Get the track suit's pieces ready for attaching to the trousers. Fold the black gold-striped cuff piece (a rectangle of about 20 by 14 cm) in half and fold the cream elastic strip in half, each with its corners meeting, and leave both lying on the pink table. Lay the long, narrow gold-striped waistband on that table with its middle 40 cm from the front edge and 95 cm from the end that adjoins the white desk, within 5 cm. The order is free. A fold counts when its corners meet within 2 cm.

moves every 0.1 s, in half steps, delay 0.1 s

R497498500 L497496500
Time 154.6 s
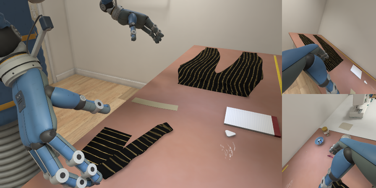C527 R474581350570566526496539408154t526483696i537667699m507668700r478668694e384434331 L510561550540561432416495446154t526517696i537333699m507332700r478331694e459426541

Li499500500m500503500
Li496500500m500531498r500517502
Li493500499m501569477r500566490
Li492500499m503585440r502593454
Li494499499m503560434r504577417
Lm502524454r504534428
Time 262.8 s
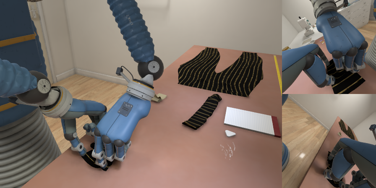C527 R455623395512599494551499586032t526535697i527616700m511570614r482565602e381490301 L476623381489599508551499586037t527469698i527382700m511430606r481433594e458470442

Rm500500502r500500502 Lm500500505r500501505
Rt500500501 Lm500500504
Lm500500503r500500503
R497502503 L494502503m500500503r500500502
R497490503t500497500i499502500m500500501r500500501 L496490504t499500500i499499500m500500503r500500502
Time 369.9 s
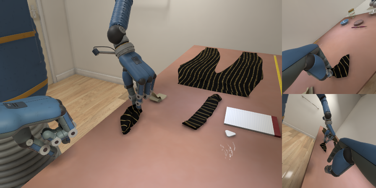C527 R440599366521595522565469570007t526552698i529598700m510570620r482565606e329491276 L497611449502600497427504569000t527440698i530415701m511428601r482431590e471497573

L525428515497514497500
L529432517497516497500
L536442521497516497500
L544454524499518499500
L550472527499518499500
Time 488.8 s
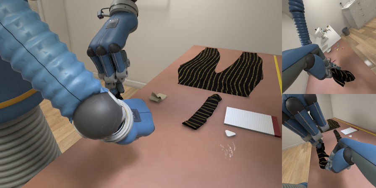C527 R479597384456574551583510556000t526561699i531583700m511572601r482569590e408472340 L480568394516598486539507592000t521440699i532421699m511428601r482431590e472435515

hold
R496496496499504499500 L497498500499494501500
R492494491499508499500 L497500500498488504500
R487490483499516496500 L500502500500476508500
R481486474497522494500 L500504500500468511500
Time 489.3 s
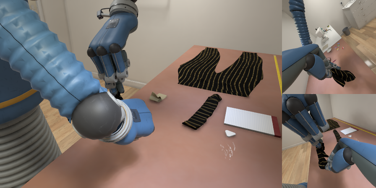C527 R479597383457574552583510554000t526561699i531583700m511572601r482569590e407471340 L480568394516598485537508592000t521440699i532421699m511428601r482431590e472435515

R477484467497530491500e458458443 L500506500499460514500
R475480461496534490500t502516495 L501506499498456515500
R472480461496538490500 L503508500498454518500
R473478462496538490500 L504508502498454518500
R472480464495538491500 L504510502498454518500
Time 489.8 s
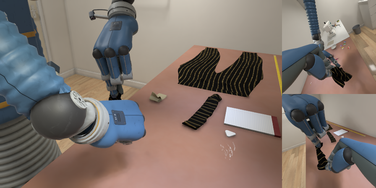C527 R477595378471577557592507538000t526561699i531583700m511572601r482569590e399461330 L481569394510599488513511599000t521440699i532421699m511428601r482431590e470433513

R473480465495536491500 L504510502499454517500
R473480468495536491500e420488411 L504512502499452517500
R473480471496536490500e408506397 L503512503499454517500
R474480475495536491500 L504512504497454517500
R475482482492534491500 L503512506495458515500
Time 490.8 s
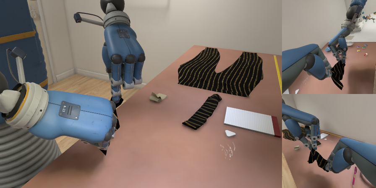C527 R470590370503584554600500496000t525560699i531583700m511572601r482569590e359471289 L482575395495599484457512589000t521441699i532422699m511428601r482431590e471434511

R485484492490528493500e422628457 L503514509488468511500e519532509
R483482494488532492500e432624468 L501520510487462512500e534562525
R483480491486536491500 L502524511485458514500e539572530
R485480492486536491500 L502524511484454515500e541582533
R485480498488536492500 L502528514484454515500e537580525
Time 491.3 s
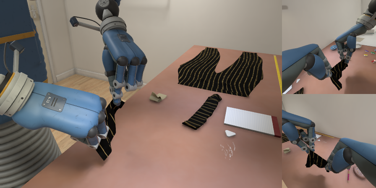C527 R469588367513587547598496481000t525560699i531583700m511572601r482569590e344494280 L482577395493597477441515579000t521441699i532422699m511428601r482431590e475441516

R487482501488534492500 L504526513484456515500e532576517
R487484504489530494500 L501526513485458514500e529572511
R487486504490524495500 L501520510487464512500
R490490504492518497500 L500516508490470510500
R493494504496512498500 L500510506493480507500
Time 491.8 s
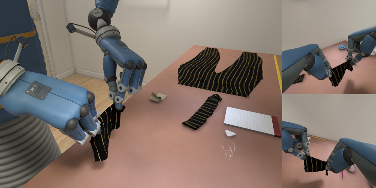C527 R467584365528590534590487458000t525560699i531582700m511572601r482569590e342503280 L483582397493593464417515555000t520442699i533422699m511428601r482431590e481454520

R495498507497506500500 L498508504
hold
R498498504
hold
hold
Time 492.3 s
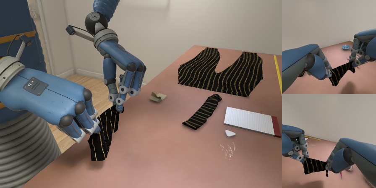C527 R466584365531590530587486453000t525560699i531582700m511572601r482569590e344504280 L483584397493592461413514547000t520441699i533422699m511428601r482431590e482458521

hold
hold
R499498501
R498500504 L500498503
hold
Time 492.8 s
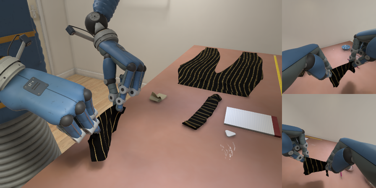C527 R466584365531590530587486453000t525560699i531582700m511572601r482569590e344504280 L483584397493592461413514547000t520442699i533423699m511428601r482431590e482458521

hold
hold
hold
hold
hold
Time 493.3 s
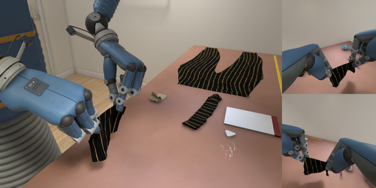C527 R466584365531590530587486453000t525560699i531582700m511572601r482569590e344504281 L484584397493592461413514547000t519441699i533423699m511428601r482431590e482458521

hold
hold
hold
hold
hold
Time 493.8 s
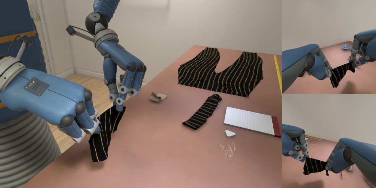C527 R466584365531590530587486453000t525560699i531582700m511572601r482569590e344504281 L484584397493592461413514547000t519441699i533423699m511428601r482431590e482458521

hold
hold
hold
hold
hold
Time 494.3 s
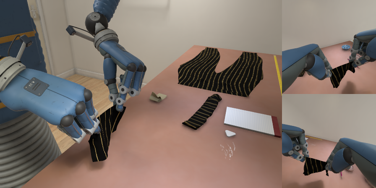C527 R466584365531590530587486453000t525560699i531582700m511572601r482569590e344504281 L484584397493592461413514547000t519441699i533423699m511428601r482431590e482458521

hold
hold
hold
hold
hold
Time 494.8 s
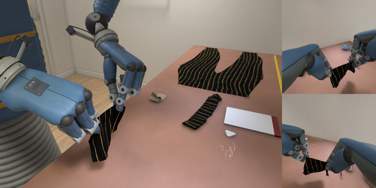C527 R466584365531590530587486453000t525560699i531582700m511572601r482569590e344504281 L484584397493592461413514547000t519441699i533423699m511428601r482431590e482458521

hold
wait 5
R501498501 L499498501501500499500
R511506500500496500500 L508506500504498496500
R527518500500490497500 L521514499509498492500
R543530499500486497500 L537526496516496488500
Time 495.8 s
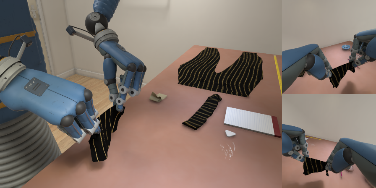C527 R466584365531590530587486453000t525560699i531582700m511572601r482569590e344504281 L484584397494592461413514547000t519441699i533423699m511428601r482431590e482458520

R552540501500482494500 L547536495520496484500
R552544501500480492500 L548542496523496481500
R544546503499480490500 L541544500522494480500
R522540507499482487500 L521538505516496479500e500518426
R500532511498486489500 L498530510509496483500
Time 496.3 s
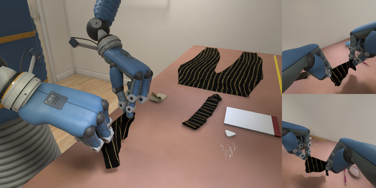C527 R476592365529590533592484464000t525560699i531582700m511572601r482569590e348506282 L493592397503596472413516546000t519441699i533423699m511428601r482431590e481456507

R484524518499490487500e473562500 L484524515505498485500
R477518519498492489500e456592503 L475520515502498487500
R474518519499492490500e440622509 L473522515500498489500
R475520515499492490500e430636516 L474522513499498490500
R474520510499492490500e423640523 L474520513499498490500
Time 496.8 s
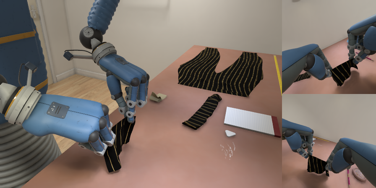C527 R475597368532588534593478472000t525560699i531582700m511572601r482569590e343518282 L491597399513596476414523546000t519441699i533423699m511428601r482431590e482460500

R474520510498494489500e424636530 L473520515500500492500
R473520509498494489500e424628535 L470520514500500492500
R471522510498494489500e423624541 L470522514500500492500
R468524513499492487500e422620548 L468524516499500490500
R467528514499492487500e420620555 L465528519499502490500
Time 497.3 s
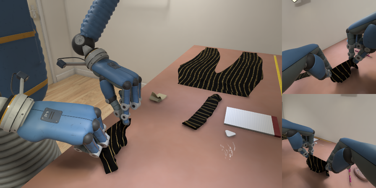C527 R471601370534587535593473477000t525560699i531582700m511572601r482569590e329541287 L487601401518595476415528545000t519441699i533423699m511428601r482431590e483466496

R464532517499494487500e417616561 L461532520496502490500
R460536518499494487500e415614570 L458536522496504490500
R457540521498494489500e412610576 L455540525496506490500
R452544522498494489500e409606584 L454544529495508491500
R450548525498494486500e409596584 L451548529495510491500
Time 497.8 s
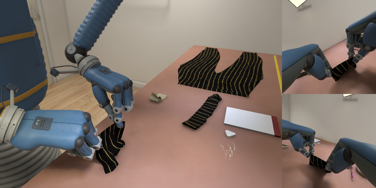C527 R464607373538585536592466483000t525560699i531582700m511572601r482569590e313562297 L481607405525593474418535546000t519441699i533423699m511428601r482431590e484476492

R448548524498494486500e412582582 L449548531495510491500
R450548525499496487500e418568576 L448548529495508491500
R452542525e431554567 L451540526496506493500
R457536524499498496500e444542557 L455534525
R461528523e456534549 L461528523
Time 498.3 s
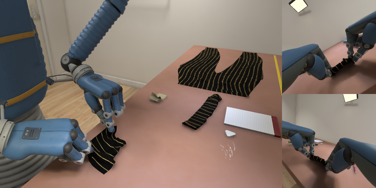C527 R456615377543582537590459487000t525560699i531582700m511572601r482569590e296576311 L473615409529591469423541549000t519441699i533423699m511428601r482431590e485489489

R464522520e462526541 L465524521
R474514516e475518529 L474516516
Re488510517
L493502504
hold
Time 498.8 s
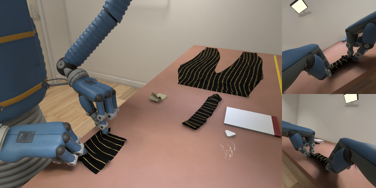C527 R449620380544582537590457487000t525560699i531582700m511572601r482569590e288581319 L466620413530590468424543549000t519441699i533423699m511428601r482431590e485497487

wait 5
R500496503
hold
hold
R503486500501504504500 L503488500503500506500
R507476496502506511500 L507476496507498510500
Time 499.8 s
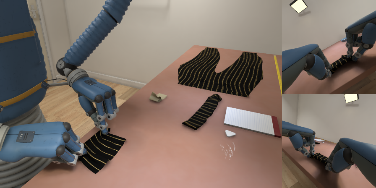C527 R449620381544582537590458488000t525560699i531582700m511572601r482569590e289581319 L466620413530590468424542549000t519441699i533423699m511428601r482431590e485497487

R514464492504508519500 L515464489509498516500
R520458489503510524500 L522458485513496520500
R529462484505512528500e588486465 L530462480515496525500
R536466483506514530500e601476456 L538466476517496528500
R542478478506516533500e612464448 L542476475517498528500
